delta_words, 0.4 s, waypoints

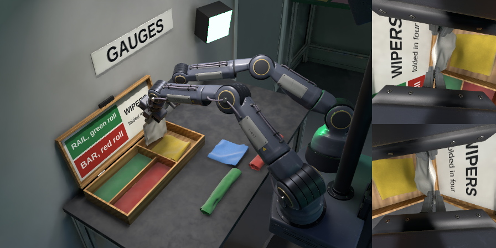R -168 891 1256, -46 87 18, -70 -48 53, 6. L -221 893 1181, -33 87 37, 74 49 -47, 4. Base. Camera 1068, -4 62 79, 100 7 0

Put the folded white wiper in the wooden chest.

R right 63 down 95 near 43 tipaway 2 tipleft 3 open 1 L right 63 down 94 near 44 tipaway 2 tipleft 3 close 3 B500500500
